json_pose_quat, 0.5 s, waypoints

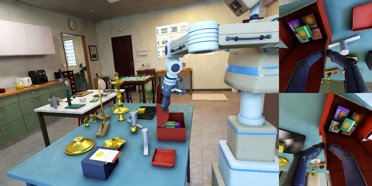R 461 -118 996, 23 19 -95, -27 95 13, 0, tips 0 -9 146, 0 6 145. L 460 123 994, 23 -19 -95, 27 96 -13, 0, tips 0 8 146, 0 -6 146. Base. Camera 397 930 1277, 22 -95 -23, -97 -21 -9
{"right": {"position": [0.461, -0.118, 0.996], "rotation": [0.129, -0.126, 0.980, 0.083], "gripper": 0.000, "thumb": [0.000, -0.009, 0.146], "index": [0.000, 0.006, 0.145]}, "left": {"position": [0.460, 0.123, 0.994], "rotation": [0.129, 0.126, 0.980, -0.082], "gripper": 0.000, "thumb": [0.000, 0.008, 0.146], "index": [0.000, -0.006, 0.146]}, "base": [0.000, 0.000, 0.000]}

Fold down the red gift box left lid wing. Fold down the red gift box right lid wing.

{"right": {"position": [0.421, -0.102, 0.965], "rotation": [0.208, 0.000, 0.965, 0.156], "thumb": [0.000, 0.005, 0.139], "index": [0.000, -0.009, 0.138]}, "left": {"position": [0.420, 0.107, 0.964], "rotation": [0.210, 0.001, 0.966, -0.154], "thumb": [0.000, -0.006, 0.139], "index": [0.000, 0.009, 0.138]}, "base": [0.000, 0.000, -0.001]}
